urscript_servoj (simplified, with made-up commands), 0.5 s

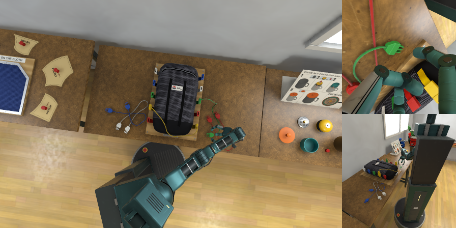R joints -16 41 56 0 -97 -148, 485 165 52, -62 18 -77, -74 21 64, 52, tips 0 29 106, 32 18 153, -32 18 153. Torso joints 676. Base. Camera 205 205 1524, 2 12 -99, 96 -28 -1
servoj([-0.2740, 0.7162, 0.9824, -0.0003, -1.6976, -2.5892])
rq_move(166)
set_thumb([0.000, 0.029, 0.106])
set_index([0.032, 0.018, 0.153])
set_middle([-0.032, 0.018, 0.153])
set_torso([0.676])
set_base([0.000, 0.000, 0.0000])

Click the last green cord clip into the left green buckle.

servoj([-0.2715, 0.7192, 0.8211, -0.0002, -1.5377, -2.5755])
set_index([0.031, 0.018, 0.153])
set_middle([-0.031, 0.018, 0.152])
set_base([0.000, 0.000, 0.0003])
